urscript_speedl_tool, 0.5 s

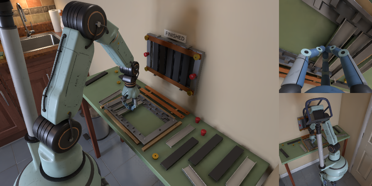R -55 656 755, 0 100 -2, -63 1 77, 0, tips 0 -9 147, 6 3 146, -6 3 146. Base. Camera 677, -1 59 80, 100 2 0

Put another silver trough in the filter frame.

speedl(in_tool([0.000, 0.000, 0.001, 0.00, -0.01, 0.00]), a=5)
rq_move(229)
set_thumb([0.000, -0.042, 0.013])
set_index([0.034, 0.030, 0.013])
set_middle([-0.034, 0.030, 0.014])
set_base([0.000, 0.000, 0.000])
